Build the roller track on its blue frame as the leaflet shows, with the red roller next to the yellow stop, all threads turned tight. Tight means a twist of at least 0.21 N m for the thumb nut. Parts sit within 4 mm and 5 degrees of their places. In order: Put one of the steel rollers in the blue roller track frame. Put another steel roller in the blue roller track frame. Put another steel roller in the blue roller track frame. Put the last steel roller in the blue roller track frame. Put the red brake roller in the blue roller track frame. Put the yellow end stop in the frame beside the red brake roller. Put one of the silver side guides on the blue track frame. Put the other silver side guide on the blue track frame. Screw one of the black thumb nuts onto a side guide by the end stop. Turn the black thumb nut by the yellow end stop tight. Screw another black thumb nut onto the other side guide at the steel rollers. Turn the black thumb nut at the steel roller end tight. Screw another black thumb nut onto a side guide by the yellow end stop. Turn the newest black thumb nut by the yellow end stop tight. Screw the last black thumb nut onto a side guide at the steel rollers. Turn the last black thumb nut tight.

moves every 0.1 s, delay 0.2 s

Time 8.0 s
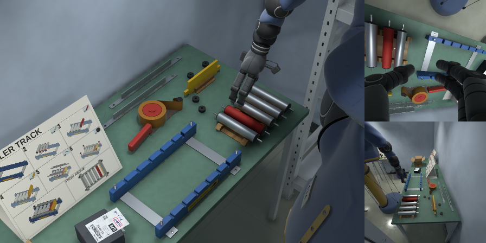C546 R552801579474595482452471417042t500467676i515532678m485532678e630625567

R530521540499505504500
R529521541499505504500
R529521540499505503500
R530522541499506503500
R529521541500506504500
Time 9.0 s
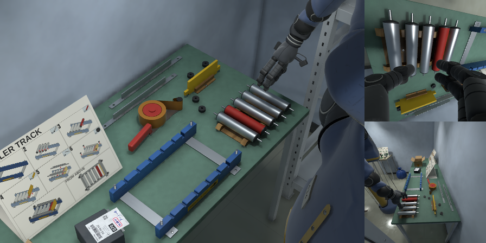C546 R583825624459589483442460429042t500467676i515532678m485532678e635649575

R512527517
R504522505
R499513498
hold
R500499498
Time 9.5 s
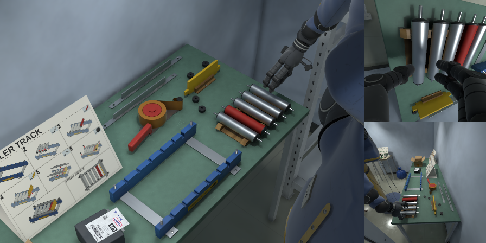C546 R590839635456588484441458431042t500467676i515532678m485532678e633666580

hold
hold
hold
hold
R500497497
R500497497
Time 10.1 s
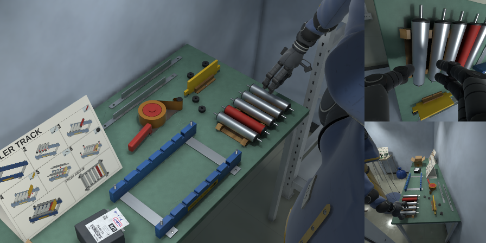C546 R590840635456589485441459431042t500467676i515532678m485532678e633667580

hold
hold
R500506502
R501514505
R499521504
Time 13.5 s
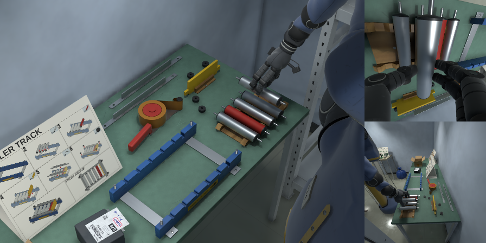C546 R573827617456589485440459431030t500474675i515527678m485526677e636652576

R465498459
R464498458
R465497458e499511503
R466497459
R464497459
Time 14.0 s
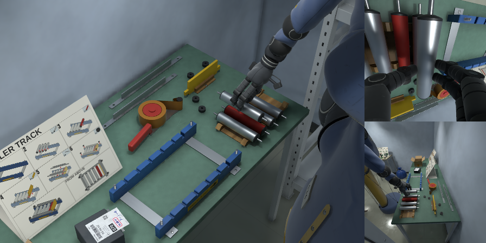C546 R553827596456589485440459431030t500474675i515527678m485526677e634652576

R465498459
R465498459
R466498459
R465498459
R465497459
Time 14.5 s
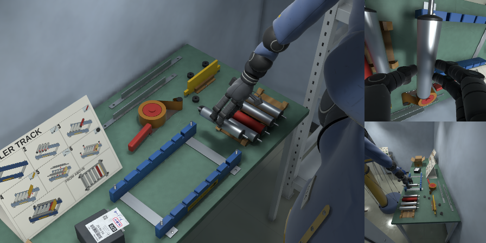C546 R534827575456589485440459431030t500474675i515527678m485526677e633657578

R465497458
R465497458
R465498459
R465498459
R465498459
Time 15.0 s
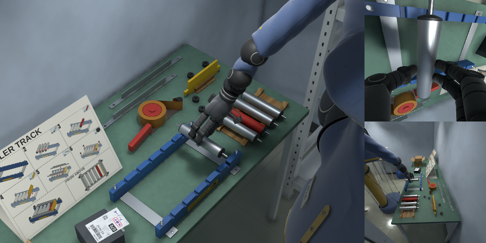C546 R515827554456589485440459431030t500474675i515527678m485526677e627669582

R465498459
R465497458
R465498458
R465498458
R465498458
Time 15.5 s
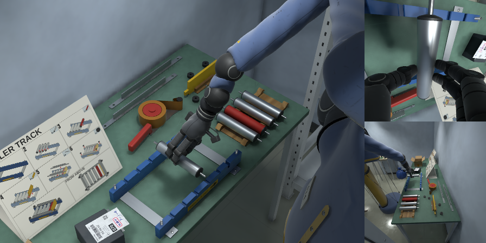C546 R496827533456589485440459431030t500474675i515527678m485526677e618689586

R466501459
R466505460e464543497
R472513467
R479519475
R490521485
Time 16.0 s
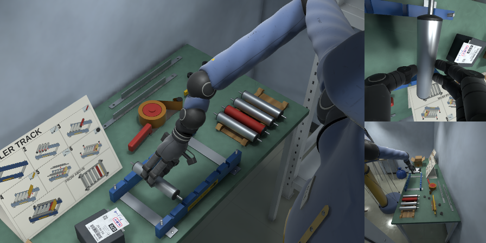C546 R477829512456588485440458431030t500474675i515527678m485526677e600714586

R497516493
R501508498
hold
Ri500477492m500480494
hold
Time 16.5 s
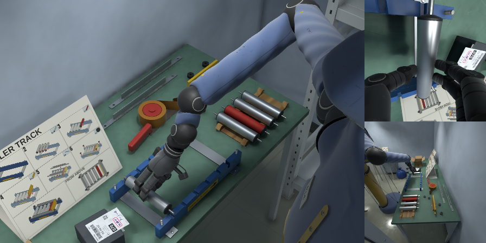C546 R473838507456589485440459431030t500474675i515527678m485526677e592725584

hold
hold
hold
R502497499
hold
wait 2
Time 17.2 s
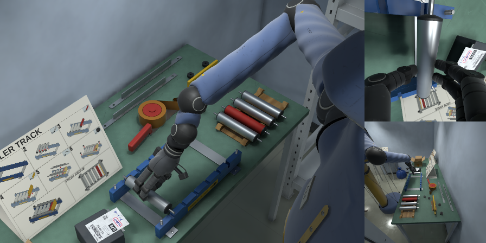C546 R473838507456589485440459431030t500474675i515527678m485526678e592725584

R499504500
R499509501501500501500
R499510501
R500507500
R500505499
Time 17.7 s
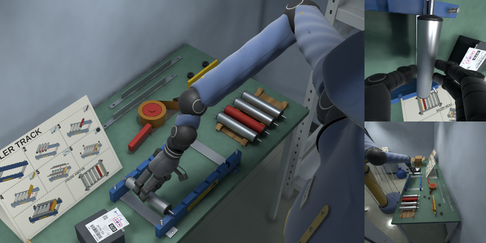C546 R472841508456588485441459431030t500474675i515527678m485526678e592726583

R500504499
R500504499
R500503499
R501501498
hold
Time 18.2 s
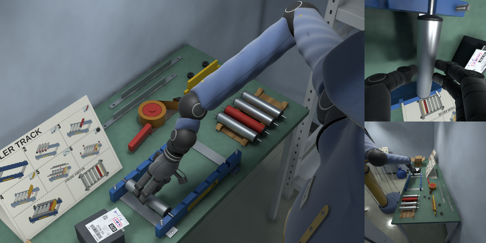C546 R472845508455588485441459431030t500474675i515527678m485526678e592728583

hold
hold
R500499499t500513496i500488496m500490497
Rt500500501i500499500m500499500
Rt500499500i500501500m500501500
Rt500498499i500503500m500503500
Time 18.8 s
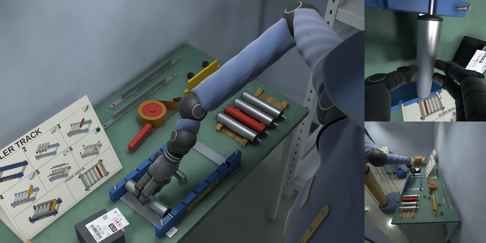C546 R472845508455588486441459431031t500473676i515527678m485526678e592729583

Rt500497499i500504500m500504500
hold
hold
Rm500502500
R502494500t500498501
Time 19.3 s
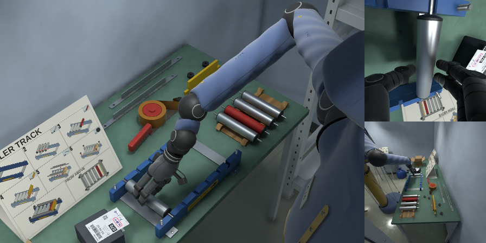C546 R472846508455588485441459431039t500469675i515532678m485530678e592729583

R504487502
R506480505t500498501m500501500
R508476508
R515476516
R524480524t500499500
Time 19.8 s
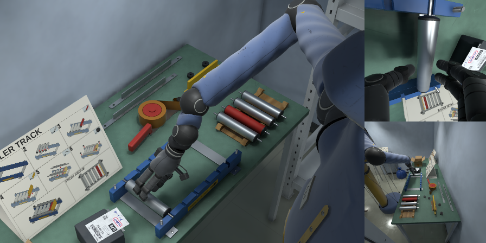C546 R474840510455588486441459431042t500467676i515532678m485532678e594725584

R531485533
R534490537
R536495539
R536497540
R537498540
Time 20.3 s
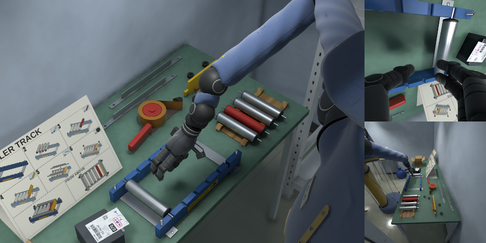C546 R488832525455588486441459431043t500466676i515532678m485532678e607706586

R537499539
R537499540
R537499540e519464495
R537499539e518469494
R537498539
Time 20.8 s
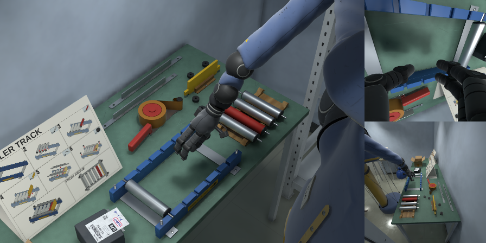C546 R507832547455588486441459431043t500466676i515532678m485532678e620683585

R537499539
R537498540
R537499539499501500500
R537499539
R536499540500500500500
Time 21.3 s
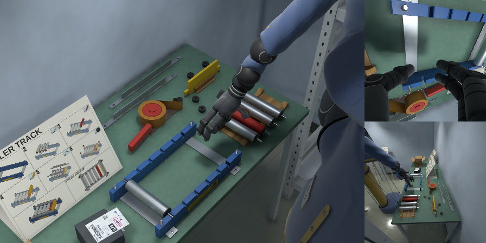C546 R527832568455588485441459431043t500466676i515532678m485532678e628667582

R537498540
R537498539
R537498539
R536499539
R537499539
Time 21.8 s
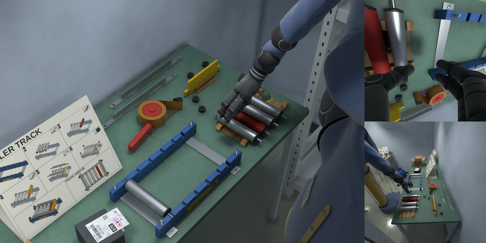C546 R546832590455588485441458431043t500466676i515532678m485532678e631657579

R537499539
R537498540
R537499540500500499500e502510502
R537500540
R534504537
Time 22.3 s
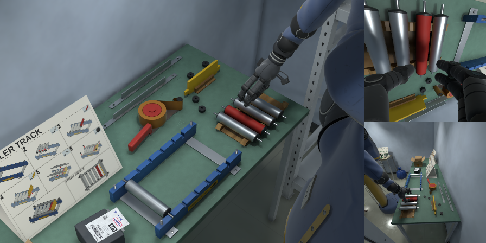C546 R566832612455588484441458431043t500466676i515532678m485532678e632655578

R531509532
R521513521
R509515509
R501512500
R499505497
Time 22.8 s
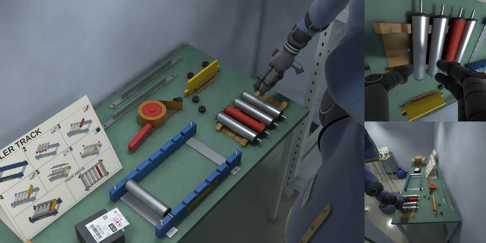C546 R581837628456588484441458431043t500466676i515532678m485532678e632661580

hold
hold
hold
hold
R500499499
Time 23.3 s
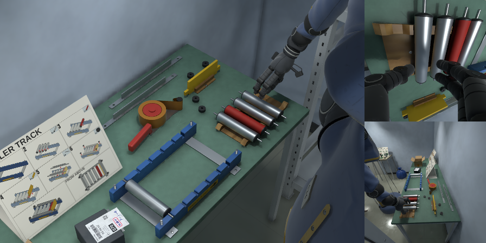C546 R581839628456588484441458431043t500466676i515532678m485532678e631664581

R499499499
hold
hold
hold
R502506498
R503514497501500500500
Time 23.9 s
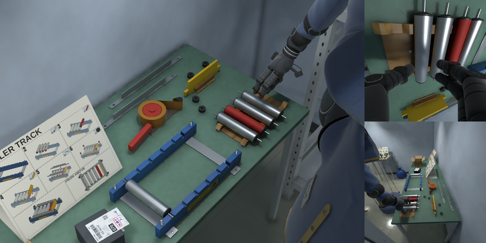C546 R580840628456589484441458431043t500466676i515532678m485532678e631665581

R501521495
R499521495
R498518494
R497512494t500503500i500497500m500497500
R498505496t500504499i500496499m500497499
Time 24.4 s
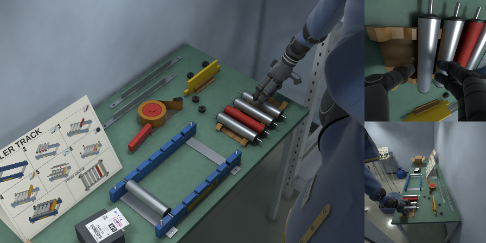C546 R580849626456589485441459431043t500466676i515532678m485532678e629671582

R499500497t500502500i500498500m500498500
Rt500505499i500496499m500496499
Rt500509498i500492498m500493499
Rt500514496i500488497m500489497
Rt500522492i500482494m500483495
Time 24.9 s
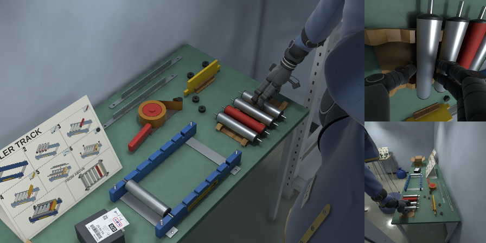C546 R579851625456589485440459431035t500471676i515529678m485528677e628674583

R501498499t500525490i500479493m500481494
Rt500526489i500477492m500479493
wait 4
R501497499
hold
hold
R501498499
hold
R501496499
R501490499
R501481499
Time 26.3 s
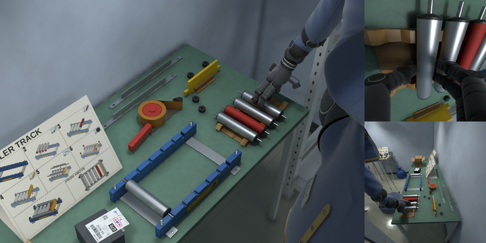C546 R580851625456589485440459431030t500473675i515527677m485526677e628674583

R500469498
R499458496
R491455487
R480458477
R471470467
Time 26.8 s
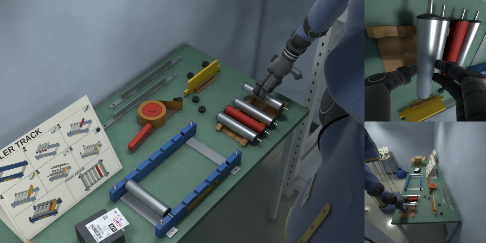C546 R579838624456589486440459431030t500473675i515527677m485526677e631663580

R466482462
R464492459
R463496460
R463497458
R463497458
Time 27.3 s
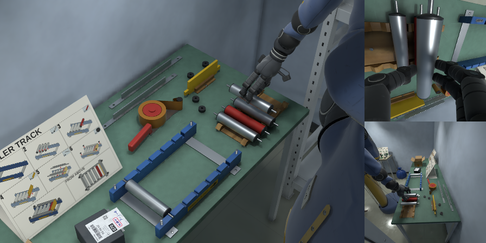C546 R562827606456589486440460431030t500473675i515527677m485526677e633650576

R463497458
R463497458e497516505
R464498457e498518505
R464498458
R463497459
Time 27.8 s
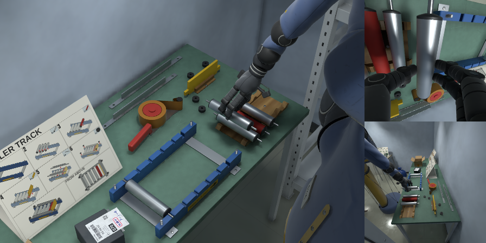C546 R542827584456589486440459431030t500473675i515527677m485526677e632653578

R463497458
R464498458
R464498458
R464498458
R463498458
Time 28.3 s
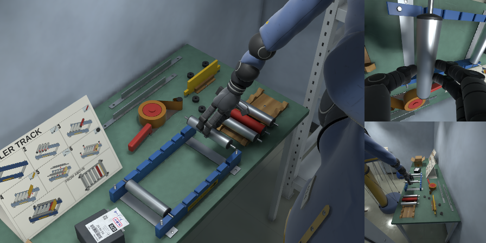C546 R522827563456589485440459431030t500473675i515527677m485526677e629663581

R463497457
R464497457
R464498458
R463499458
R463501458
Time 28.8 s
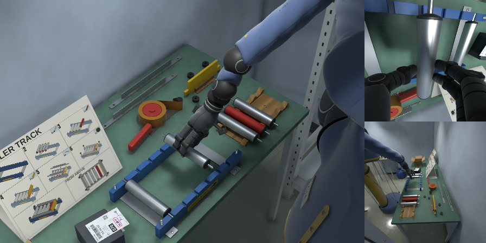C546 R502827541456589485440459431030t500473675i515527677m485526677e621681585

R465505460
R470513466
R478520473
R489521484
R497517493
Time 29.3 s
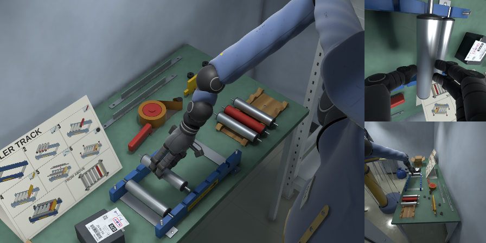C546 R484832522456589485440459431030t500473675i515527677m485526677e607706586

R501508498
hold
hold
R500498499
hold
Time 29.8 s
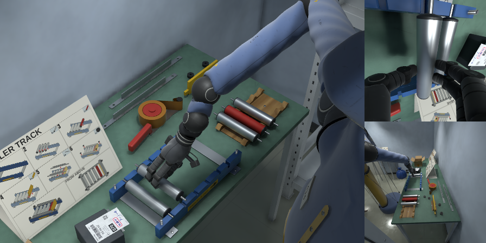C546 R482838519456589485440459431030t500473675i515527677m485526677e603715585

hold
R501503499
R501509499
R501510499
R500508499500500501500
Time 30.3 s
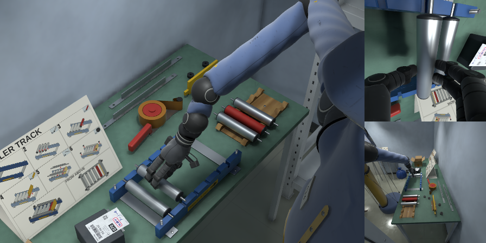C546 R482840519456589485440459431030t500473675i515527677m485526677e603716585

R500506499e499500500
R501505499
R501503499
R501503499
R501501499
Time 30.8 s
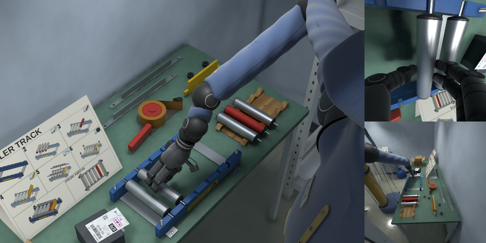C546 R481845519456588485440458431030t500473675i515527677m485526677e602718585

hold
hold
Rt500520493i500483495m500484495
Rt500507498i500494499m500495499
Rt500499500i500501500m500501500
R500500498t500498500i500502500m500502500
Rt500497500i500503500m500503500
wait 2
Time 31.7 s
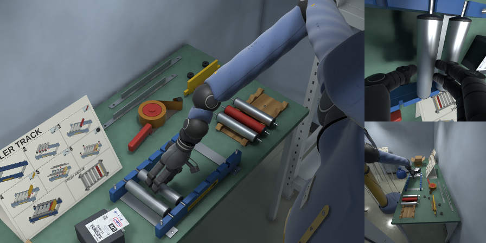C546 R481846519455588485441458431034t500471676i515529678m485528677e602718585

R501498499
R501497500
R502491501
R504483502t500499500m500501500
R506477505t500498500i500501500m500502500
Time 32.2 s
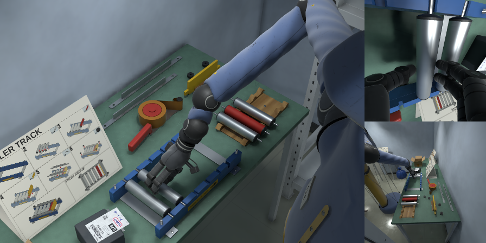C546 R481846519455588485440458431038t500469676i515531678m485530677e602718585

R510475510t500498501
R518477518t500498501i500501500
R526481526
R532487533
R535492537
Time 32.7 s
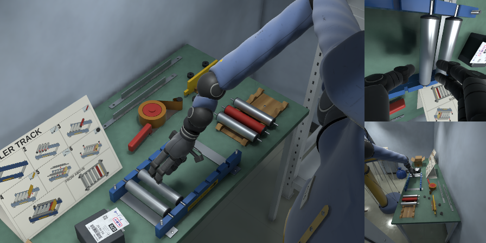C546 R486835524455588485440458431042t500467676i515532678m485532678e608707586

R536496538m500501501
R536497537
R537499537
R536498538
R536499538e514472494
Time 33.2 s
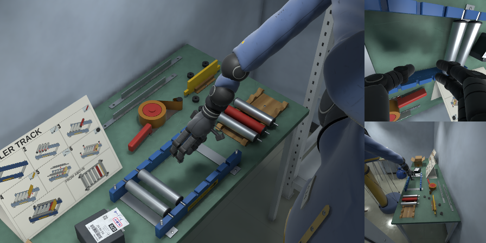C546 R504832544456588485441458431043t500467677i515532678m485533678e620683585

R536499538
R537498538
R537498537
R537499538
R536499537
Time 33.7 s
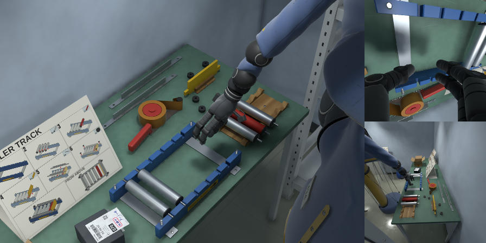C546 R523832564455588485441458431043t500467677i515532678m485533678e627667582

R536499538
R536499538
R537498538
R537498538
R537499537500500499500
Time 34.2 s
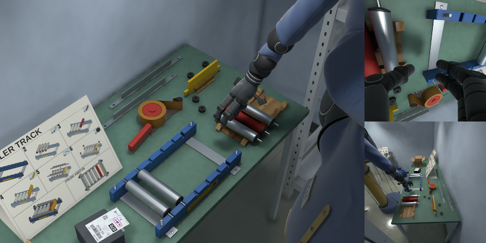C546 R542832585455588485441458431043t500467677i515532678m485533678e629657579

R536499537
R536500538501500500500
R536502537
R532506532
R526510526
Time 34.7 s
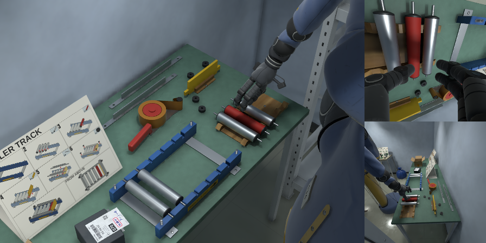C546 R562832606456588485441458431043t500467677i515532678m485533678e630654578

R515514514
R505514503
R499508498
hold
hold
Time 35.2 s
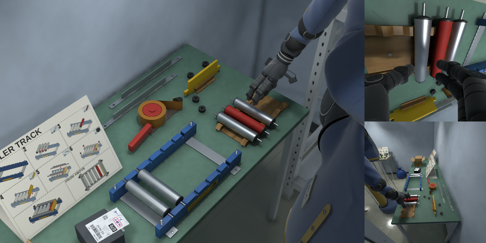C546 R573838617456588485441458431043t500467677i515532678m485533678e629660580

hold
R501507499
R500516499
R499522497
R498522496
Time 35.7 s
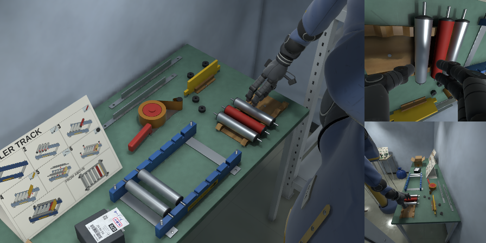C546 R572840617456589485441459431043t500467677i515532678m485533678e629662581

R497519494
R497512495m500499500
R498505496t500504499i500497499m500496499
Rt500502500i500498500m500497500
Rt500505499i500496500m500495499
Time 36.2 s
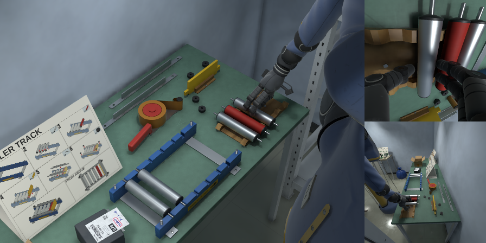C546 R571851615456588485441459431043t500467677i515532678m485533678e627671583

Rt500502500i500498500m500497500
R500498499t500504500i500491500m500495500
Ri500501500m500501500
R501498499t500504499i500497499m500497499
Rt500515495i500490496m500489496
Rt500524490i500480493m500480493
Rt500527489i500478493m500478493
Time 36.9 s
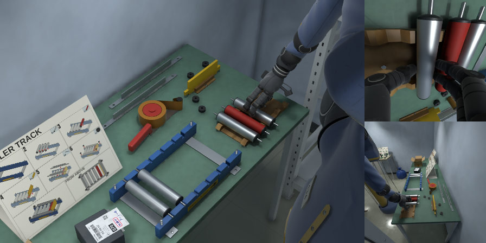C546 R571852615456589485441459431035t500471676i515529678m485528678e627671583

Ri500478493m500478493
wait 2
R501491499
R501482499
R500470499
R499461496
